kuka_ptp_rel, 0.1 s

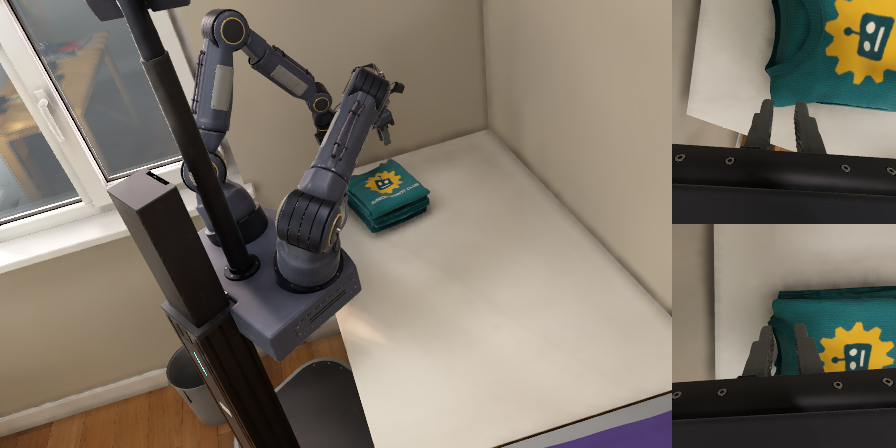R joints -23 75 19 49 -44 64 -112, 608 115 175, 17 5 -98, -32 -94 -10, 21. L joints -26 38 -22 111 -24 28 9, 463 165 175, 17 5 -98, -31 -94 -10, 21. Torso joints 594. Base. Camera -436 -996 1048, 46 65 -60, 70 -68 -20

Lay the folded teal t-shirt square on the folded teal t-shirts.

R: PTP_REL {A1 0.05, A2 -0.14, A3 -0.02, A4 0.25, A5 0.00, A6 -0.09, A7 0.06}
L: PTP_REL {A1 -0.09, A2 0.03, A3 0.01, A4 0.01, A5 0.00, A6 0.01, A7 0.11}
